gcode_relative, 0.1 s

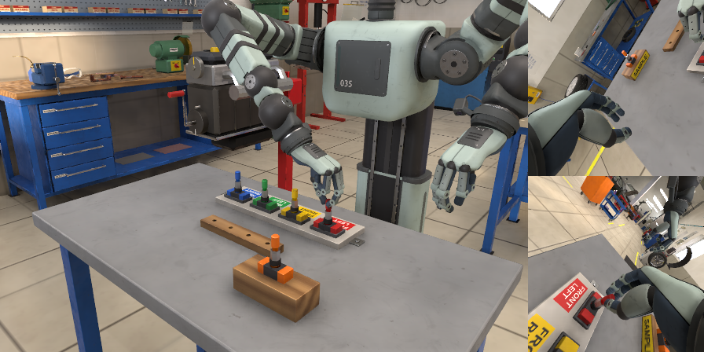R 410 108 81, -4 13 -99, 1 99 13, 3, tips 11 32 103, 20 48 104, 4 47 105, -8 36 47. L 432 346 152, -1 -1 -100, -97 26 1, 20, tips 12 -23 104, 20 -55 105, 5 -55 105, -8 -34 55. Base. Camera 1074 538 411, -70 -63 -34, -67 74 0

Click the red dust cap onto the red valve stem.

T1 G91 G1 X0.0 Y0.0 Z1.7 A0.0 B0.0 C0.0 S0.0
T2 G91 G1 X0.0 Y0.0 Z0.0 A0.0 B0.0 C0.0 S19.5
